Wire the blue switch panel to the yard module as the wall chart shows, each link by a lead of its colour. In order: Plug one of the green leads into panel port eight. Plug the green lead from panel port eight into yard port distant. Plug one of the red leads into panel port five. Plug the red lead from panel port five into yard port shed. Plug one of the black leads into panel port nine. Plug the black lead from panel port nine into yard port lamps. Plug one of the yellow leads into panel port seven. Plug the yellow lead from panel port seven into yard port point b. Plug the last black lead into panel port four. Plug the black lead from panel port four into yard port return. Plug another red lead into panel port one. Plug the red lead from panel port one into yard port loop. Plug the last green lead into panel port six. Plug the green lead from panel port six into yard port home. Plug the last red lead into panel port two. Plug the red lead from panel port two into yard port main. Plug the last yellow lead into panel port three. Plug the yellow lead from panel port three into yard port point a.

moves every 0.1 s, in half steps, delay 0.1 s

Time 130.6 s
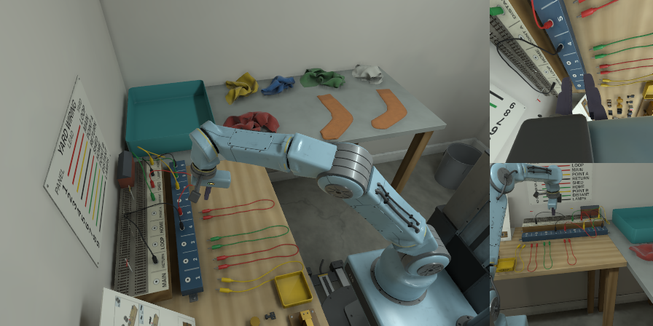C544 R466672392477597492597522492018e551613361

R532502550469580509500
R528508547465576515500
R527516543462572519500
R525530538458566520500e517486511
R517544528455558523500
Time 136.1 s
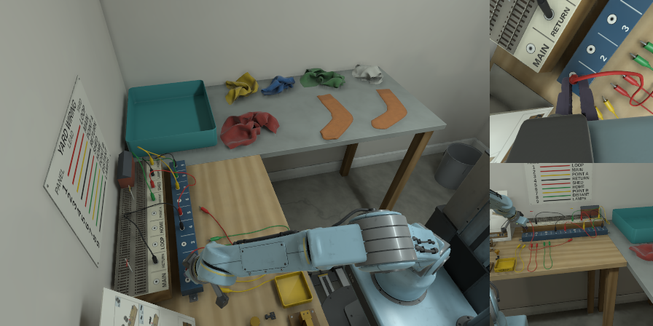C544 R459698344452582530553500585010e556619320

hold
hold
hold
R500504500498502501500
R498506501497502503500
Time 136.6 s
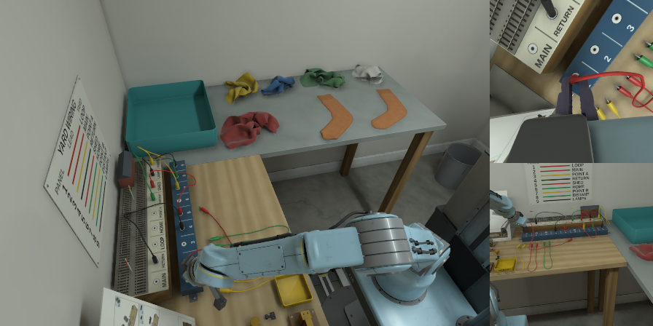C544 R459698344452582530553501585010e556620320

R498510501
R500510500498500501500
R500510500
R500510500
R502510499
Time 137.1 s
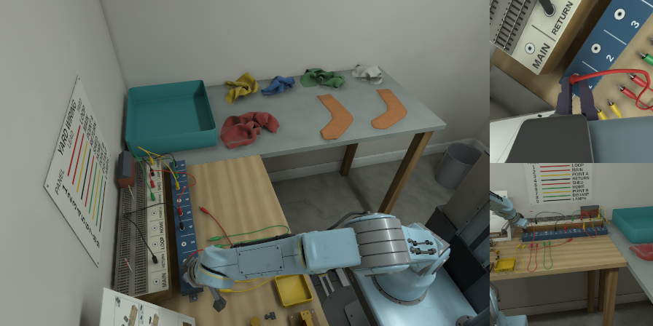C544 R459701344451582528554503584010e555620320

R502510499
R500510500
R500512500
R500512500
R500516500
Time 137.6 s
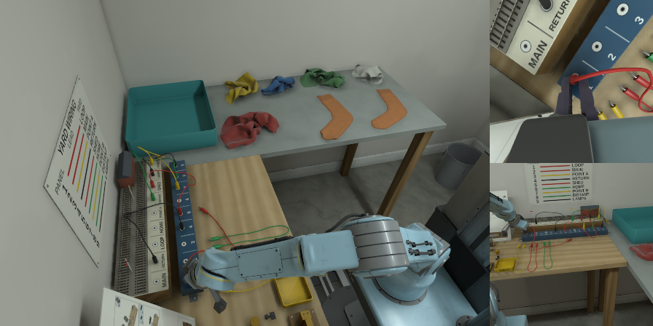C544 R459703344451582528553503584010e554621320

R500518500
R500518500
R500522500
R500524500
R500528500
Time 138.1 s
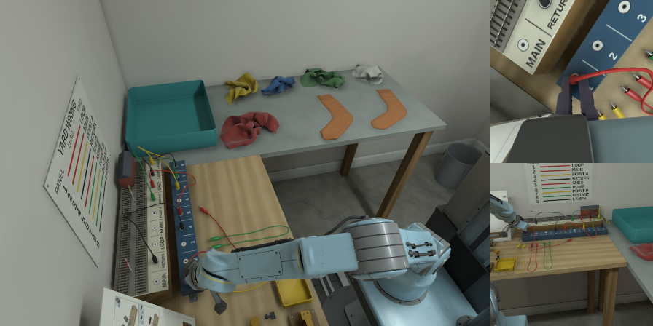C544 R459704344450581529553503584010e554622319

R500532500
R498498501499500498500
R500494500
hold
hold
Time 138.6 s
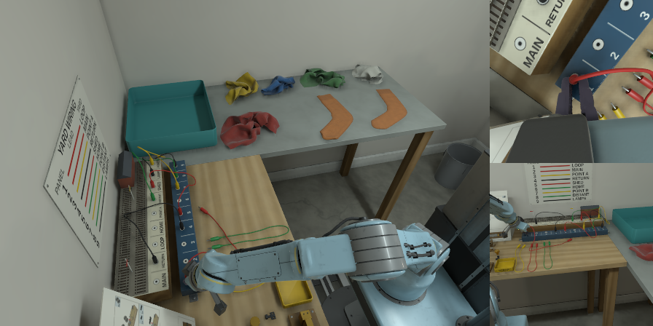C544 R459705344451582529553503584010e554622319

hold
hold
R500500500500500500500
hold
hold
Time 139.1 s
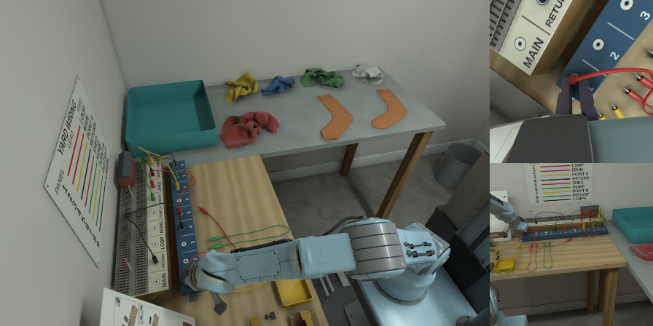C544 R459705344451582528553503584010e554622319

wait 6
R500500500500500500510
R500500500500500500507
hold
hold
hold
hold
R502496499
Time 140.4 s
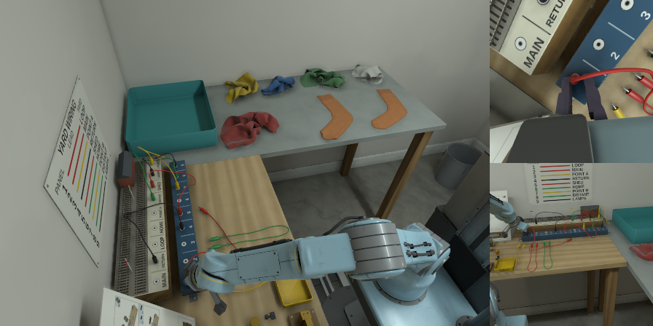C544 R459705343451582528553503585017e554622319

R507484495
R514466492
R523444493
R527424503
R526410522
